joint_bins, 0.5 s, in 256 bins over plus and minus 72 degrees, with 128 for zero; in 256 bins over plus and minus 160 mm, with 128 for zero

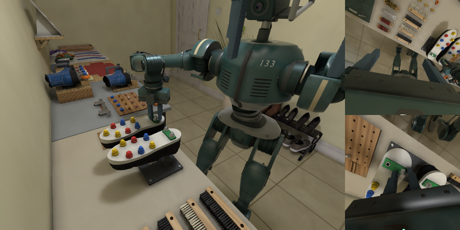R joints 78 61 -69 128 -87 102 -141, 351 -231 173, -1 1 -100, -46 89 1, 26. L joints 148 15 -131 60 -34 105 -148, 470 152 481, 0 0 -100, 0 -100 0, 110. Torso joints 371. Base. Camera 728 203 527, -63 -58 -52, -68 74 1

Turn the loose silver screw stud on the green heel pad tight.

128 128 128 128 128 128 125 0 128 128 128 128 128 128 128 255 128 128 128 128
